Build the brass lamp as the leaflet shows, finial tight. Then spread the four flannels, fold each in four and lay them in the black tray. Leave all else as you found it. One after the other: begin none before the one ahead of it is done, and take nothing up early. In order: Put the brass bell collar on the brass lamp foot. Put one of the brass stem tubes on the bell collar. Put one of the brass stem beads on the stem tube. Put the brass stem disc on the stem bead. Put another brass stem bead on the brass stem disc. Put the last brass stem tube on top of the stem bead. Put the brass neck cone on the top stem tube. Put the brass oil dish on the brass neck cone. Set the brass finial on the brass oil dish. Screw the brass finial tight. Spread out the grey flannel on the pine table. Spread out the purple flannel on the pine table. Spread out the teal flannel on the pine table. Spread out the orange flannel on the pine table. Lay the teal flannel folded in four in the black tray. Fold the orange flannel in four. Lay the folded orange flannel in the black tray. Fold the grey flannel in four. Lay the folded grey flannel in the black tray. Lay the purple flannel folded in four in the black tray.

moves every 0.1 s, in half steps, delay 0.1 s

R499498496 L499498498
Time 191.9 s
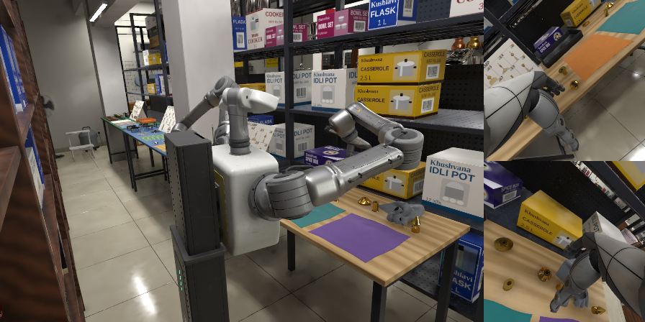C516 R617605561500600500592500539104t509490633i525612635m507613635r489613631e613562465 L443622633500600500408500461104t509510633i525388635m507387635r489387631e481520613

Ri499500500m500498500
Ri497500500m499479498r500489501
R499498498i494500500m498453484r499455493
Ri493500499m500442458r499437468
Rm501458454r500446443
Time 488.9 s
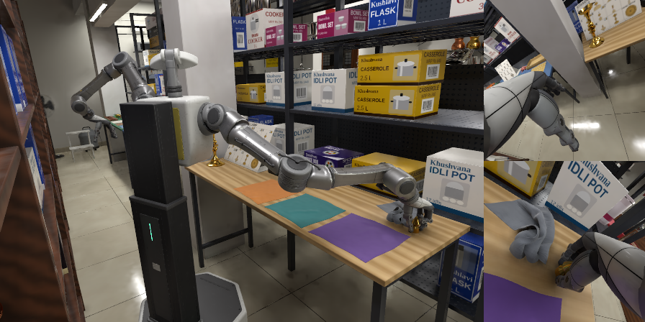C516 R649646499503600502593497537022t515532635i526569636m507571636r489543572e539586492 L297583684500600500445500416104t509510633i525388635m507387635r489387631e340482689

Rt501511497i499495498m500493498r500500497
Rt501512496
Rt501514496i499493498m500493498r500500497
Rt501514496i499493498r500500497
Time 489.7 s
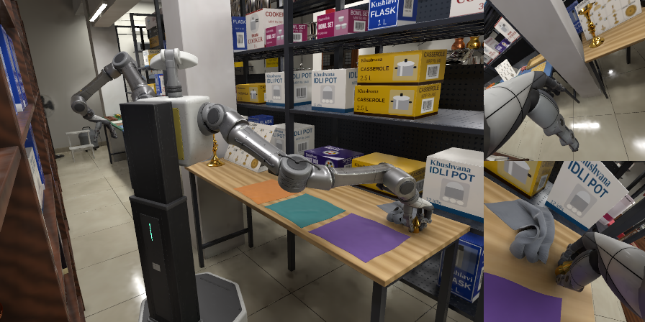C516 R649646499503600502593497537019t516533634i526568635m507569635r489544565e539586492 L297583684500600500445500416104t509510633i525388635m507387635r489387631e340482689

Rt501516495i498492498r500501497
R498494501t501517495m500491497r500501497
R498476501t501517495
R498454501t501518494i499491497r500501498e496474480
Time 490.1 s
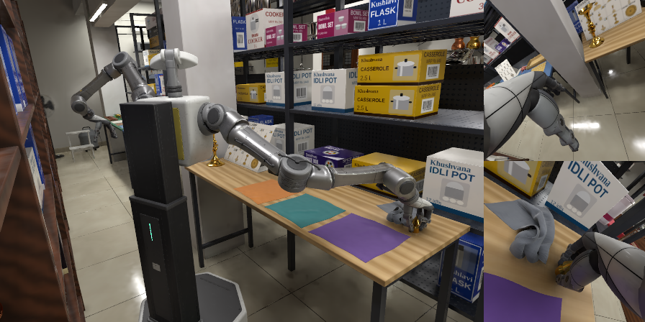C516 R649645499503600502593497537019t516534634i526568635m507569635r489545562e538585492 L297583684500600500445500416104t509510633i525388635m507387635r489387631e340482689

R496430506t501518494m499491496r500502499
R490416517500498500500t501519494i498490497m499490496
R481420533500494500500t502520494
R474430549500492500500t501520493
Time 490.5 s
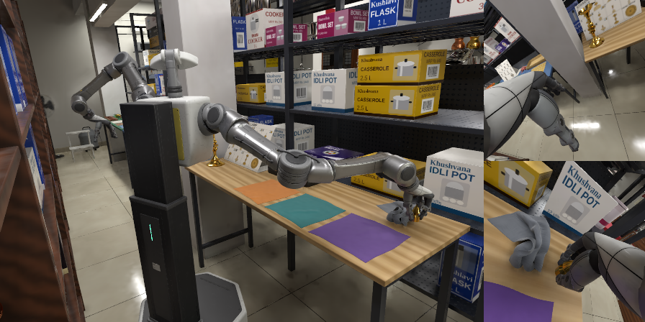C516 R648631502503600501593497538018t516534634i526568635m506569635r489547560e536578486 L297583684500600500445500416104t509510633i525388635m507387635r489387631e340482689

R467444563500490500500t501520494m500490496
R462452573500488500500t501519494
R459456581503488501500t501519494
R460456583503486501500t501519494
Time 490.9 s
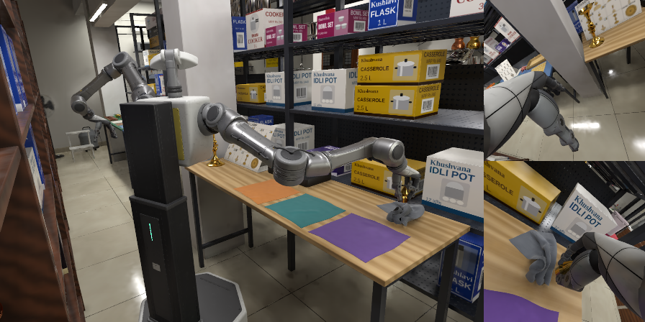C516 R641619517503600501589497545018t516534634i525568635m506569635r489547560e532575482 L297583684500600500445500416104t509510633i525388635m507387635r489387631e340482689

R459456581503486501500t501519494
R459456581501486502500t501519494
R458460583501484502500t501519494
R458466583503482501500t501519494
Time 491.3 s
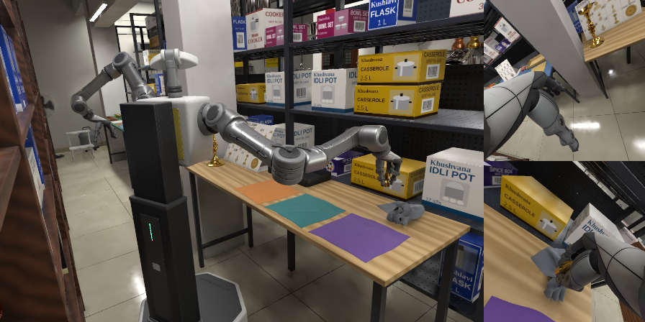C516 R632610535503600502584497554018t516534634i525568635m506569635r489547560e533573481 L297583684500600500445500416104t509510633i525388635m507387635r489387631e340482689

R456470584503480501500t501519494
R454474585501478502500t501519494
R454476585500476500500t501519494
R454476585502476499500t501519494
